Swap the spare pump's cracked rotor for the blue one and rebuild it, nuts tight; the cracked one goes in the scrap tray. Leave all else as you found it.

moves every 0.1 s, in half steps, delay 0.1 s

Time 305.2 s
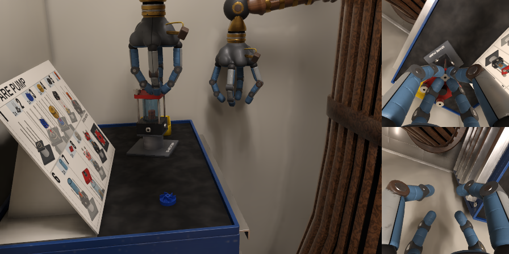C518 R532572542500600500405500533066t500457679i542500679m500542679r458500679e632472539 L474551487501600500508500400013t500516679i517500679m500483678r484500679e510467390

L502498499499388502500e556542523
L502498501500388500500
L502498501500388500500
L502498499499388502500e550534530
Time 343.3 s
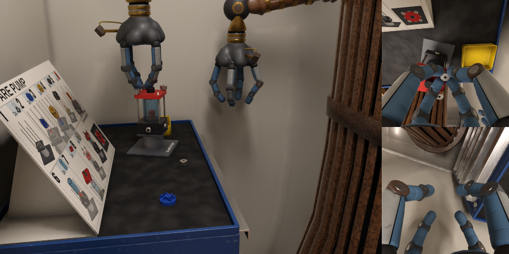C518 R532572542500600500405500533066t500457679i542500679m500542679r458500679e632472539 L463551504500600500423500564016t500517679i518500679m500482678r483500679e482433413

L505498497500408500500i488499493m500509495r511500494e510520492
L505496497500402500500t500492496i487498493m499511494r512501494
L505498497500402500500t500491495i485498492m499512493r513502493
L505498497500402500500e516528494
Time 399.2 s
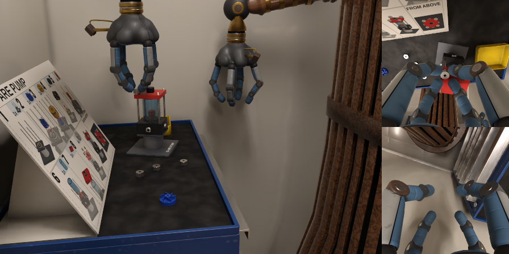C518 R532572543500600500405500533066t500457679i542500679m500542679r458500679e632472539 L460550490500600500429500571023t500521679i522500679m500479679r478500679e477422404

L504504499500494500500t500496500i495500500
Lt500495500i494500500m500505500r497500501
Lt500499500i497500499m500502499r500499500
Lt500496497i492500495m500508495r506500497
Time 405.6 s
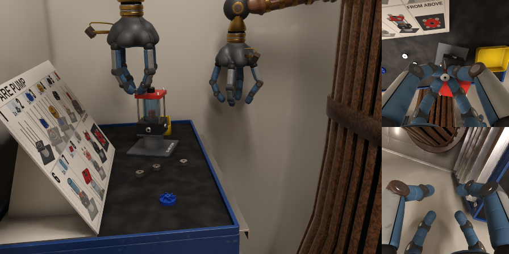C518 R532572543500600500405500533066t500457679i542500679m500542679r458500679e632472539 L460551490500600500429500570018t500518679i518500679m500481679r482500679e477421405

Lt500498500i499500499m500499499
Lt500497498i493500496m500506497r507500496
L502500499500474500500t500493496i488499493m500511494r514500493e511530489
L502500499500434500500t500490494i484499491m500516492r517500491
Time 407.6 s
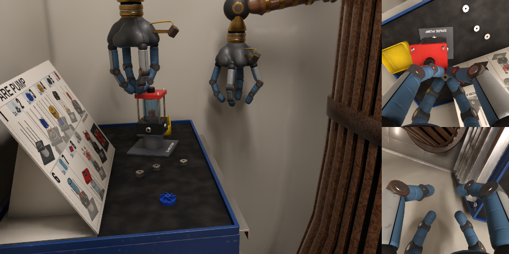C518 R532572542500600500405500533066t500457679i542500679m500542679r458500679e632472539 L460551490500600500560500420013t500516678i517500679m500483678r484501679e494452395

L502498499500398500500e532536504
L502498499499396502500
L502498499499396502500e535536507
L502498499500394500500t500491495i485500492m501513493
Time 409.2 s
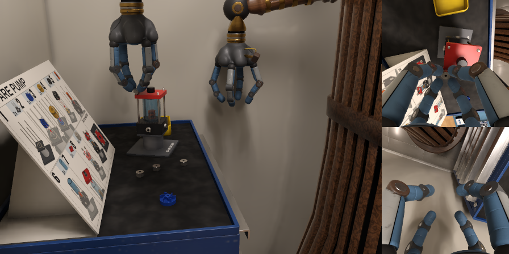C518 R532572542500600500405500533066t500457679i542500679m500542679r458500679e632472539 L460549490499600500582501557022t500521679i521501678m500479678r479501678e511470400

L505496497501606498500e459462485
L503498497501606498500t500501500
L501498496501606498500i500499500e459458489
L502498499500606500500
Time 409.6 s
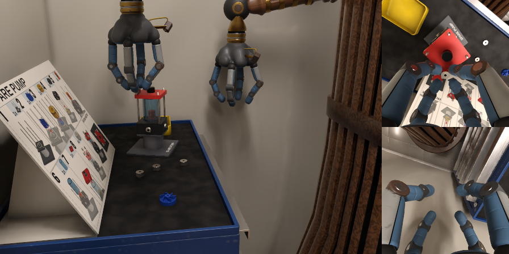C518 R532572543500600500405500533066t500457679i542500679m500542679r458500679e632472539 L460549490500600500598500480027t500523679i524501679m500477678r477501678e503462396

L502498499500606500500e462456496
L502498499501606498500
L501498498501604498500
L502498499500602500500e470460502
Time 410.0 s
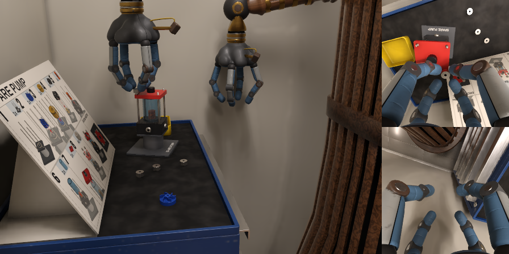C518 R532572542500600500405500533066t500457679i542500679m500542679r458500679e632472539 L460549490500600500544500410027t500524679i524500679m500477678r477501679e493451395

L503498497500600500500
L503496497501600498500e472458505
L502498499501602498500
L502498499502602501500e475462508
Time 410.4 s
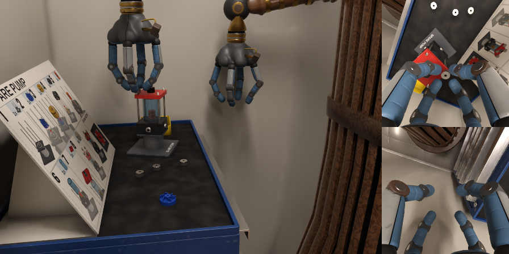C518 R532572542500600500405500533066t500457679i542500679m500542679r458500679e632472539 L460549490500600500478500402027t500524679i524500679m500477678r477501679e488444396

L502498499502600501500
L503496497500598500500
L503498497500598500500e480468513
L502498499500598500500
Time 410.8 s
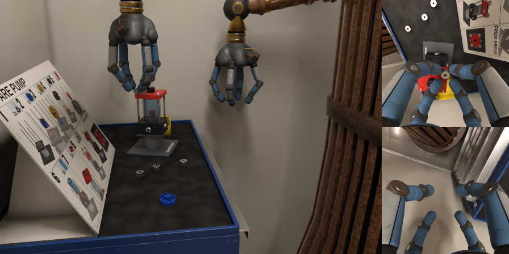C518 R532572542500600500405500533066t500457679i542500679m500542679r458500679e632472539 L460549490500600500417500445027t500524679i524500679m500477678r477501679e484436397

L502498499500596500500
L502500499500596500500e486470515
L503502497500598500500t500498500i498500500m500501500r501499500
L502504499500598500500t500496500i495500500m500504500r504499500
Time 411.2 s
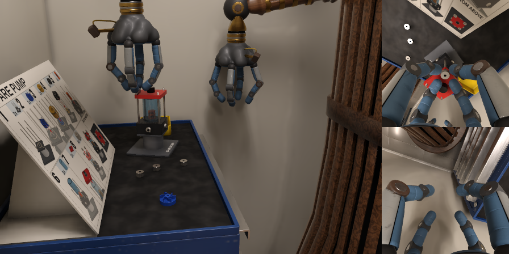C518 R532572542500600500405500533066t500457679i542500679m500542679r458500679e632472539 L460549490500600500401500516027t500524679i523500679m500477678r477501679e480429400

L502508499500598500500t500496500e491480516
L503506497500574500500t500496500i495500500m500505500r504500500e493482512
L502500499502534501500t500496500i494500500m500505500r505500500
Lt500496500i494500500m500505500r504500500
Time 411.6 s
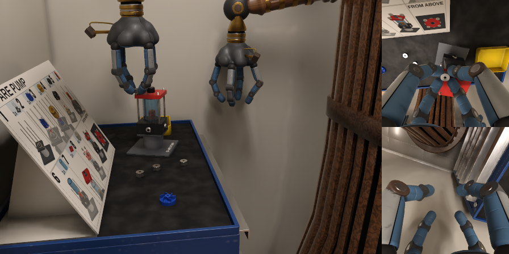C518 R532572543500600500405500533066t500457679i542500679m500542679r458500679e632472539 L460551490500600500428500570019t500519679i519500679m500480679r481500679e478425403

L503500497500500500500t500495500i499500499m500499500r499500500
Lt500498498i494500496m500505497r504500497
Lt500494496i489500493m500511494r510500494
L504500499500478500500t500491494i484500491m500516491r516500491
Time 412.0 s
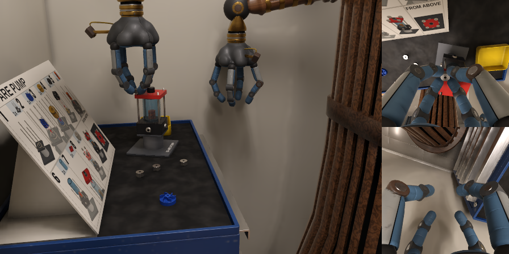C518 R532572542500600500405500533066t500457679i542500679m500542679r458500679e632472539 L460551490500600500429500571016t500517679i517500679m500481679r481500679e478425403

L504498499500438500500
L505498497500410500500r514499493e511522489
L502498499500402500500
L502498499500402500500e513526489
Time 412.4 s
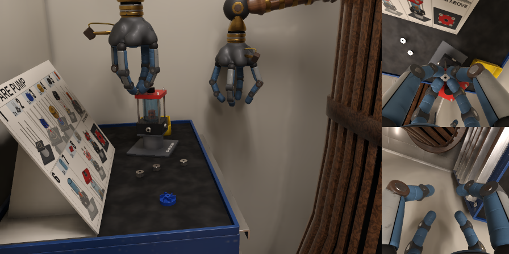C518 R532572542500600500405500533066t500457679i542500679m500542679r458500679e632472539 L460551490500600500404500529015t500517678i517500679m501482678r483500678e479428402

L502498499500402500500
L504498499500402500500e515530490
L504498499499402502500
L502498499499402502500e517530492
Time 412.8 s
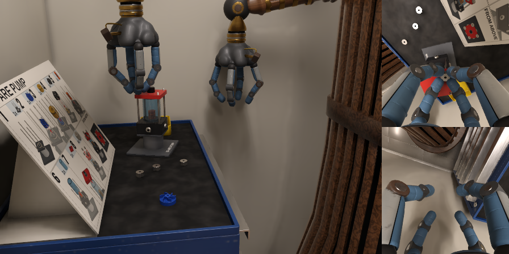C518 R532572542500600500405500533066t500457679i542500679m500542679r458500679e632472539 L460551490500600500410500456015t500517678i517501679m501483678r483500678e482434399

L502498499500402500500
L502498499500402500500e519530493
L502498499500400500500
L502498499500398500500
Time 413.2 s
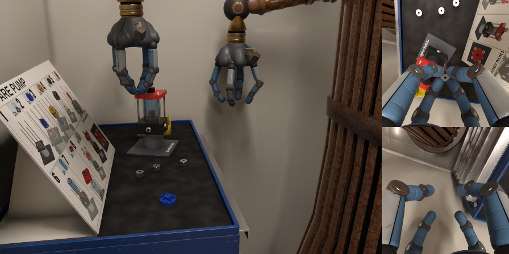C518 R532572542500600500405500533066t500457679i542500679m500542679r458500679e632472539 L460551490500600500474500403014t500517678i517501679m501483678r483500678e488443396

L502498499500398500500t500491495i485498492m498514493r514500493e526536495
L502498499499398502500
L502498499499398502500e527536499
L502498499500398500500
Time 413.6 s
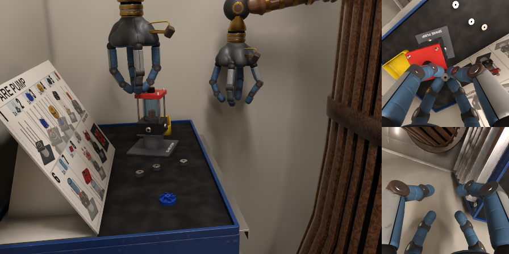C518 R532572542500600500405500533066t500457679i542500679m500542679r458500679e632472539 L460551490500600500541500409014t500517678i517500679m500483679r483501678e492449396

L502498499500398500500e531538502
L502498499499398502500
L502498499499396502500e534538505
L502498499500394500500
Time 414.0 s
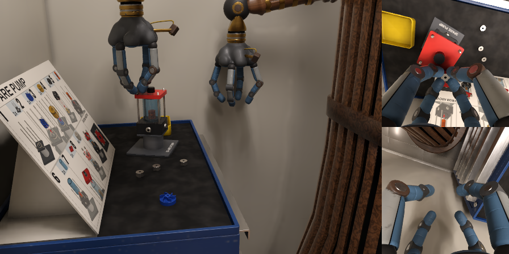C518 R532572542500600500405500533066t500457679i542500679m500542679r458500679e632472539 L460551490500600500593499464014t500517678i516499679m499483678r483502679e499458396

L502498499500394500500m501513493r515497492e537536510
L502498499499394502500
L502498499499394502500i486501493m502513493e538534514
L503498497499394502500
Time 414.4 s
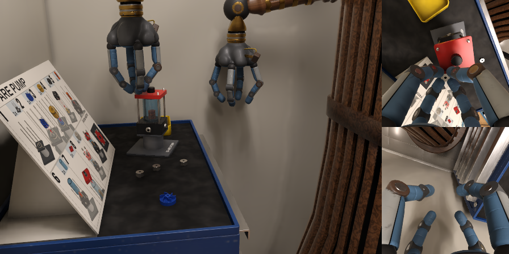C518 R532572542500600500405500533066t500457679i542500679m500542679r458500679e632472539 L460550490501600500590499544014t500517678i516499679m499483678r483501679e508467398

L503498497499394502500t500494497i490501495m501510495r510498495e539530517
L502498499499394502500t500498499i497500498m500503498r503499498
L502498499499404502500t500500499i500499499m499500500r499500500e532524519
L503494497499476502500t500501500i501499500m499499500r499500500
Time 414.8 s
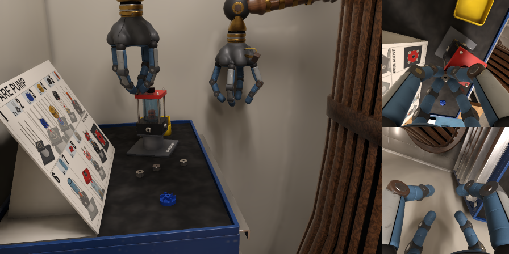C518 R532572543500600500405500533066t500457679i542500679m500542679r458500679e632472539 L460550490501600500531500595016t500517678i517500679m499482679r482501679e516473402

L502490499500558500500t500501500i501499500m499499500r499500500e477482486
L502488499500598500500t500502499i501499499m499498499r498500499e461470477
L502490499502608501500t500504500i504500499m500496499r496500500e459466476
L502494499500608500500t500504500i505501500m501496500e458464480
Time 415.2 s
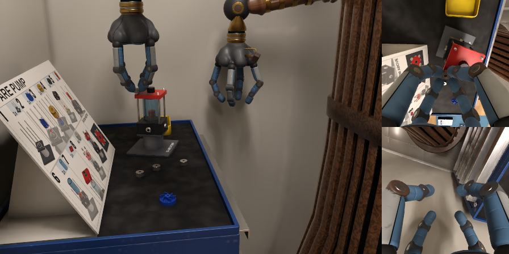C518 R532572542500600500405500533066t500457679i542500679m500542679r458500679e632472539 L460549490500600500567500574019t500519678i519499679m498481678r480501678e514472401

L502496499500606500500t500503501r497499501
L503498497501606498500r498499500e460462485
L502498499501606498500m501499500
L502498499500606500500t500501500e459458491
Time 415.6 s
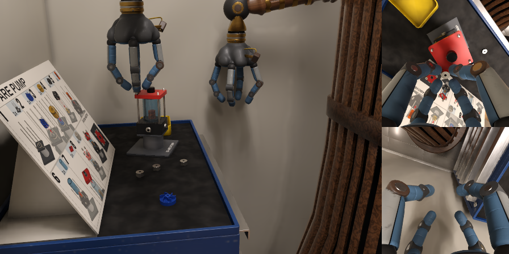C518 R532572542500600500405500533066t500457679i542500679m500542679r458500679e632472539 L460548490500600500600500502026t500523679i523500679m499477679r477500679e505464397

L503498497500604500500
L501496496501602498500e462458494
L502498499501602498500
L502498499500602500500e467458501
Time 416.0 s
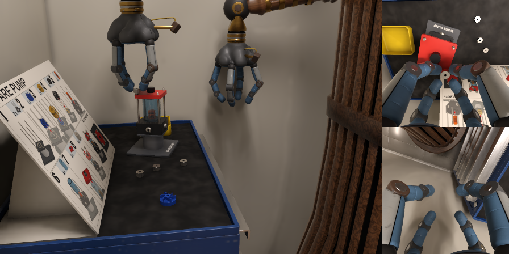C518 R532572542500600500405500533066t500457679i542500679m500542679r458500679e632472539 L460548490500600500571500430027t500524679i523500679m500477678r476500679e497455395

L502498499500602500500
L502496499500602500500
L503498497501602498500e472460505
L503498497501602498500
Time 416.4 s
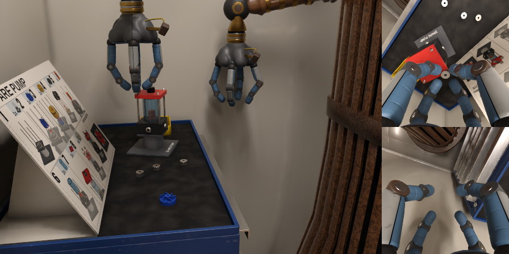C518 R532572543500600500405500533066t500457679i542500679m500542679r458500679e632472539 L460548490500600500501500400027t500524679i523500679m500477678r476500679e490447395

L502498499500600500500e475460510
L502498499500600500500
L502496499500598500500
L502498499500598500500e483468510
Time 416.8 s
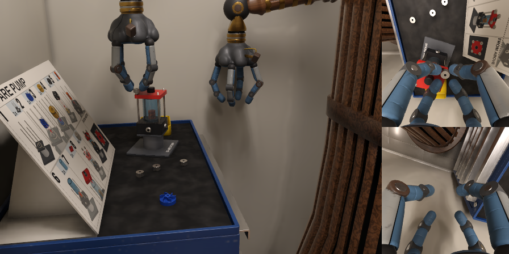C518 R532572542500600500405500533066t500457679i542500679m500542679r458500679e632472539 L460549490500600500431500428027t500524679i523500679m500477678r476500679e484438397

L503498497500598500500
L503498497500596500500e484470512
L502500499500596500500
L502502499500598500500t500499500i499500500r501500500e486470515
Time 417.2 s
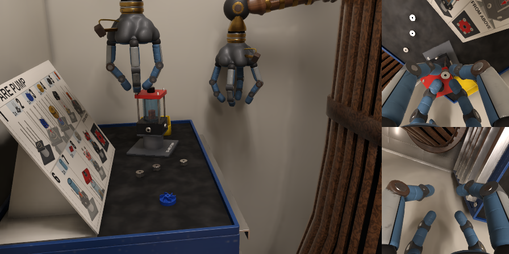C518 R532572542500600500405500533066t500457679i542500679m500542679r458500679e632472539 L460549490500600500400500493027t500524679i523500679m500477678r476500679e481431399

L504506499501598498500t500495500i495500500m500504500r505500500
L502506499500598500500
L503506497502582501500t500495500i494500500m500504500r505500500e493484511
L503502497502544501500t500495500i494500500m500505500r505500500
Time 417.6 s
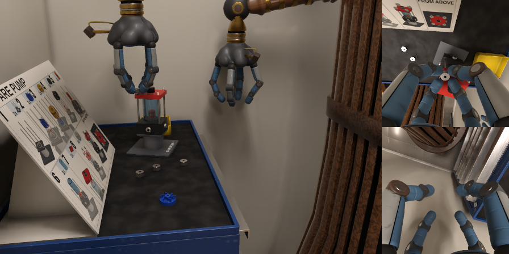C518 R532572543500600500405500533066t500457679i542500679m500542679r458500679e632472539 L460550490500600500426500567019t500519679i519499679m500480679r481500679e478425403

Lt500495500i499501499r505500500
Lt500499499i497501498m500501499r502500499
Lt500496497i491501495m500506496r507499496
L502500499500484500500t500492494i485500492m500512493r512499492
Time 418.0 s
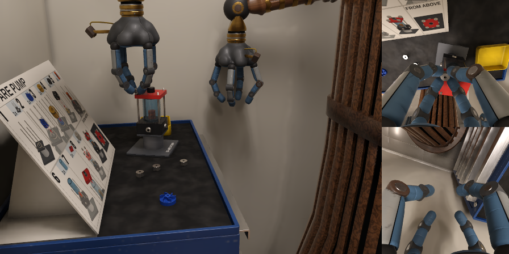C518 R532572542500600500405500533066t500457679i542500679m500542679r458500679e632472539 L460550490500600500429500571017t500518679i518500679m500481678r482501679e478424403

L502498499500446500500t500493496i488500494m500509495r510499494
L504498499500414500500t500493497i487500494m500510495r511500494e511524490
L503496497500404500500t500493496i486499493m498511494r512501494
L503496497500402500500t500491495i484498491m498512493r513502492e511524490
